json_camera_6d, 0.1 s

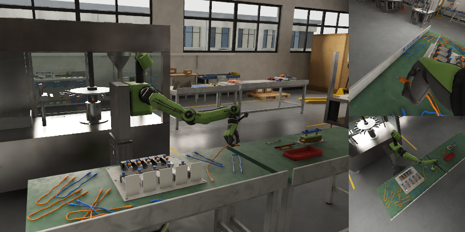R 370 183 1688, 33 94 9, -76 32 -57, 0, tips 18 38 106, 19 57 108, 7 45 62, -10 42 56. Base. Camera 1629, 1 -97 -24
{"arm": {"position": [0.370, 0.183, 1.688], "rotation": [0.566, -0.121, -0.816, -0.757, 0.315, -0.572], "gripper": 0.000, "thumb": [0.018, 0.038, 0.106], "index": [0.019, 0.057, 0.108], "middle": [0.007, 0.045, 0.062], "ring": [-0.010, 0.042, 0.056]}, "base": [0.000, 0.000, 0.000]}

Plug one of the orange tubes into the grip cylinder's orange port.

{"arm": {"position": [0.381, 0.139, 1.666], "rotation": [0.591, -0.206, -0.780, -0.697, 0.357, -0.622], "gripper": 0.000, "thumb": [0.022, 0.062, 0.086], "index": [0.025, 0.031, 0.086], "middle": [0.007, 0.045, 0.062], "ring": [-0.010, 0.043, 0.056]}, "base": [0.000, 0.000, 0.000]}
